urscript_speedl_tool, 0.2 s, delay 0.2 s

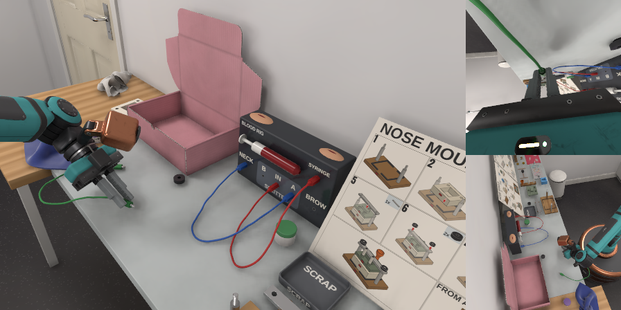R -222 505 562, 67 64 -38, 49 1 87, 12. Camera 554, 2 56 83, 100 -3 0

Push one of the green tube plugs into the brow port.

speedl(in_tool([-0.156, -0.019, 0.085, -0.53, 0.00, -0.42]), a=5)
rq_move(255)
